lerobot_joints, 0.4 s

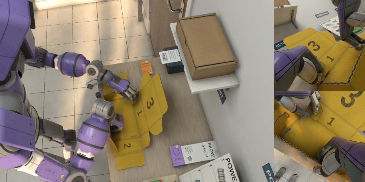R joints 38 20 -51 112 25 -104 56, 329 -31 19, -46 1 -89, 89 0 -46, 12, tips 15 30 125, 21 57 124, 4 58 123, -13 57 121. L joints 10 27 -20 107 55 -26 -32, 447 82 36, 43 -35 -83, -65 52 -55, 9, tips 15 -34 124, 21 -59 125, 4 -59 125, -12 -60 122. Torso joints 511. Base. Camera 392 -522 1214, 7 47 -88, 98 -18 -2
{"right_j1.pos": 37.9, "right_j2.pos": 19.8, "right_j3.pos": -50.6, "right_j4.pos": 111.8, "right_j5.pos": 24.7, "right_j6.pos": -104.2, "right_j7.pos": 56.1, "right_grip.pos": 12, "right_thumb_x.pos": 15.1, "right_thumb_y.pos": 30.4, "right_thumb_z.pos": 124.6, "right_index_x.pos": 20.8, "right_index_y.pos": 56.9, "right_index_z.pos": 123.9, "right_middle_x.pos": 4.2, "right_middle_y.pos": 57.8, "right_middle_z.pos": 123.1, "right_ring_x.pos": -12.6, "right_ring_y.pos": 57.3, "right_ring_z.pos": 121.5, "left_j1.pos": 10.4, "left_j2.pos": 27.2, "left_j3.pos": -19.7, "left_j4.pos": 106.9, "left_j5.pos": 54.5, "left_j6.pos": -26.3, "left_j7.pos": -32.2, "left_grip.pos": 10, "left_thumb_x.pos": 14.6, "left_thumb_y.pos": -34.4, "left_thumb_z.pos": 124.4, "left_index_x.pos": 20.8, "left_index_y.pos": -58.9, "left_index_z.pos": 125.4, "left_middle_x.pos": 4.2, "left_middle_y.pos": -58.7, "left_middle_z.pos": 125.1, "left_ring_x.pos": -12.3, "left_ring_y.pos": -59.8, "left_ring_z.pos": 121.6, "t1.pos": 511.2, "forward.pos": 0.0, "left.pos": 0.0, "turn_left.pos": 0.0}

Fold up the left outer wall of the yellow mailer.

{"right_j1.pos": 37.4, "right_j2.pos": 19.7, "right_j3.pos": -50.8, "right_j4.pos": 110.9, "right_j5.pos": 25.3, "right_j6.pos": -103.8, "right_j7.pos": 55.7, "right_grip.pos": 15, "right_thumb_x.pos": 15.0, "right_thumb_y.pos": 33.0, "right_thumb_z.pos": 124.0, "right_index_x.pos": 20.6, "right_index_y.pos": 60.6, "right_index_z.pos": 124.7, "right_middle_x.pos": 4.2, "right_middle_y.pos": 62.2, "right_middle_z.pos": 125.0, "right_ring_x.pos": -12.6, "right_ring_y.pos": 56.9, "right_ring_z.pos": 121.3, "left_j1.pos": 10.7, "left_j2.pos": 26.5, "left_j3.pos": -19.4, "left_j4.pos": 106.7, "left_j5.pos": 53.4, "left_j6.pos": -27.2, "left_j7.pos": -31.7, "left_grip.pos": 11, "left_thumb_x.pos": 14.7, "left_thumb_y.pos": -34.1, "left_thumb_z.pos": 124.5, "left_index_x.pos": 20.9, "left_index_y.pos": -59.2, "left_index_z.pos": 125.7, "left_middle_x.pos": 4.2, "left_middle_y.pos": -58.8, "left_middle_z.pos": 124.8, "left_ring_x.pos": -12.3, "left_ring_y.pos": -60.0, "left_ring_z.pos": 121.6, "t1.pos": 510.6, "forward.pos": 0.2, "left.pos": 0.0, "turn_left.pos": 0.0}
